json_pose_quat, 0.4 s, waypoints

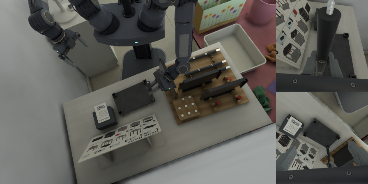R 403 -177 399, 10 24 -97, -92 40 0, 110. L 514 151 196, 34 -74 -58, -91 -41 0, 21. Base. Camera 853 252 1092, -34 -17 -93, -5 98 -17
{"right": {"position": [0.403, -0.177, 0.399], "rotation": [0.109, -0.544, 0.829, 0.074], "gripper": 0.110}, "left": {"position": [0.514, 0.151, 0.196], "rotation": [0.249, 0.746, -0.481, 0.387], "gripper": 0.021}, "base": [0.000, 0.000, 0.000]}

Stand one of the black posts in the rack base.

{"left": {"position": [0.514, 0.151, 0.178], "gripper": 0.000}}
